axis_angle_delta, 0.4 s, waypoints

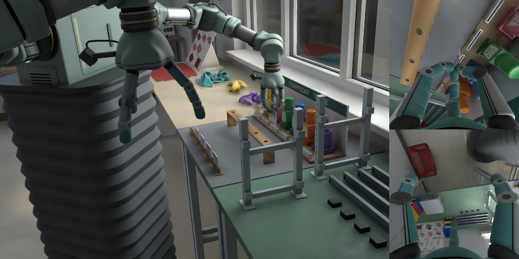R 437 -284 400, 0 0 -100, 0 100 0, 142, tips 0 -82 147, 71 41 147, -71 41 147. L 416 563 119, 0 -1 -100, -16 99 -1, 0, tips 0 7 146, 9 -5 147, -6 -3 146. Base. Camera 792 -807 620, -43 82 -37, 90 43 -9

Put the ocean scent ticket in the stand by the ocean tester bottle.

right rotation: 0.80 0.60 -0.06 0.1
left position: 4.3 0.4 -1.2; rotation: 0.87 -0.49 0.04 0.4; thumb: 0.0 -1.0 -0.5; index: -1.5 1.0 -1.0; middle: 1.3 0.6 -0.8
base: 0.0 0.0 0.0
